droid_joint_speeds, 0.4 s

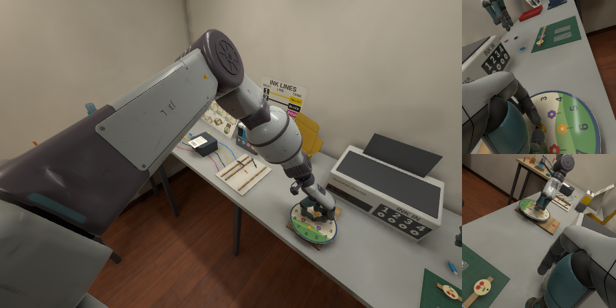R joints 95 65 -102 63 136 -75 -92, 653 -557 138, -11 4 -99, 18 98 2, 27, tips 22 25 153, 22 90 155, 9 54 93. L joints 114 5 -146 83 11 21 90, 633 -121 41, -14 -2 -99, -10 100 -1, 2, tips 25 -41 134, 27 -71 136, 9 -56 79. Torso joints 533. Base. Camera 149 33 718, 69 29 -66, 39 -92 0

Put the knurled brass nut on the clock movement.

[0.00, 0.01, 0.00, 0.02, 0.00, 0.00, 0.00, 0.77, 0.000, 0.000, 0.000, 0.000, 0.000, 0.000, 0.000, 0.000, 0.000, -0.43, -0.07, 0.66, -0.73, -1.45, 1.48, -0.42, 1.00, 0.000, 0.000, 0.000, 0.000, 0.000, 0.000, 0.000, 0.000, 0.000, 0.000, 0.000, 0.000, 0.000]
